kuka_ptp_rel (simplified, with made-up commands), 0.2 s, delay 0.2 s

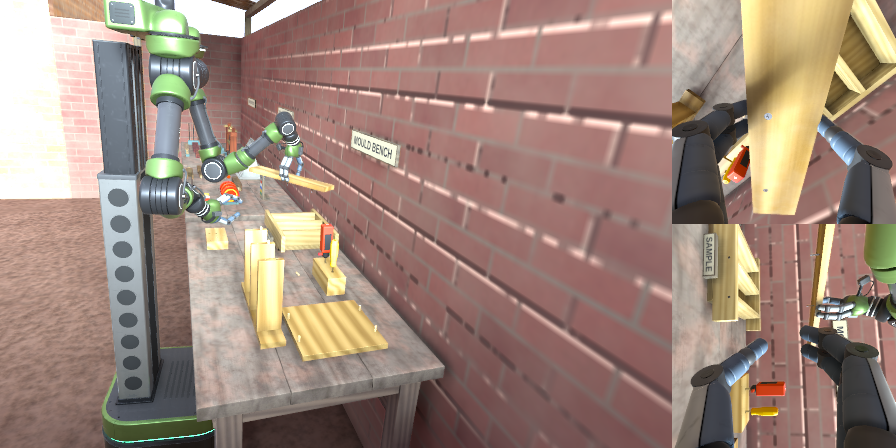R joints -87 -41 122 -43 -56 65, 263 26 252, 79 61 -5, 2 5 100, 36, tips 0 -27 146, 12 25 146, -12 26 147. L joints -15 10 123 -37 -108 -140, 490 179 349, -3 2 -100, 70 72 -1, 68, tips 0 43 145, 12 -43 146, -12 -43 146. Torso joints 749. Base. Camera 261 -1602 745, 23 92 -31, 97 -21 8

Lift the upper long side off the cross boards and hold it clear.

R: PTP_REL {A1 -0.07, A2 -0.06, A3 0.02, A4 -0.06, A5 0.00, A6 0.11}
R: GRIP(36.0)
L: PTP_REL {A1 -0.07, A2 0.00, A3 0.03, A4 -0.06, A5 -0.04, A6 0.02}
L: GRIP(53.1)
SET_base({forward -0.2, left 3.2, turn_left 0.23})
